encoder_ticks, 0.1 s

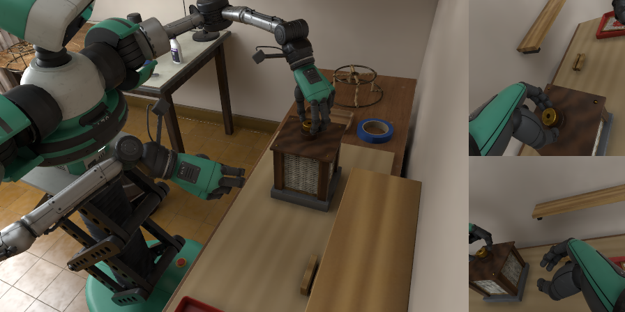R joints 82 57 -78 133 -144 56 -59, 483 -14 1033, 20 74 -64, 97 -26 1, 20, tips 15 30 124, 24 64 125, 7 64 125, -10 40 66, -22 39 59. L joints 114 58 -102 92 102 -55 -6, 583 221 1026, 0 1 -100, -78 62 1, 40, tips 15 -19 124, 24 -74 125, 6 -75 125, -10 -41 65, -21 -39 59. Torso joints 243. Base. Camera 771 -497 1533, -39 67 -63, 90 43 -10
2983,2691,1164,3558,414,2681,1374,20,15,30,124,24,64,125,7,64,125,-10,40,66,-22,39,59,3341,2704,891,3092,3212,1418,1975,40,15,-19,124,24,-74,125,6,-75,125,-10,-41,65,-21,-39,59,243,0,0,2048

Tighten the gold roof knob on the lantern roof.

2982,2691,1164,3558,414,2680,1374,20,15,30,124,24,64,125,6,64,125,-10,40,66,-22,39,60,3397,2701,833,3189,2972,1398,2437,40,16,-19,124,24,-73,125,6,-75,125,-10,-40,66,-22,-39,59,243,0,0,2048
